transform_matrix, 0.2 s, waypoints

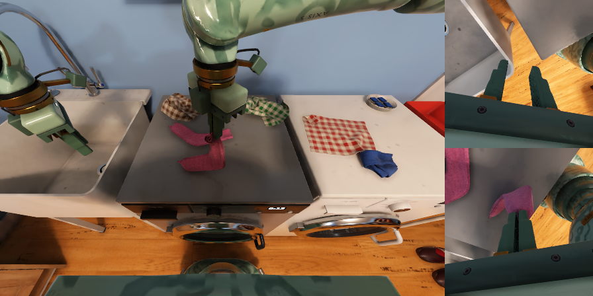R 413 15 1051, -2 3 -100, -75 -67 0, 3. L 404 349 1010, 0 -1 -100, -72 -69 1, 32. Base. Head 0 52. Camera 171 0 1297, 62 0 -78, 0 -100 0
right matrix: 0.666 -0.746 -0.021 0.413 -0.745 -0.666 0.027 0.015 -0.034 -0.003 -0.999 1.051; gripper: 0.003
left matrix: 0.693 -0.721 -0.004 0.404 -0.721 -0.693 -0.013 0.349 0.007 0.012 -1.000 1.010; gripper: 0.032
base: 0.000 0.000 0.000
head: 0.001 0.902

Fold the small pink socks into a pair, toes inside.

right matrix: 0.627 -0.777 -0.050 0.422 -0.774 -0.629 0.068 -0.025 -0.084 -0.004 -0.996 1.029; gripper: 0.001
left matrix: 0.693 -0.721 -0.004 0.405 -0.721 -0.692 -0.012 0.348 0.006 0.011 -1.000 1.010
base: 0.000 -0.001 0.000
head: 0.004 0.902
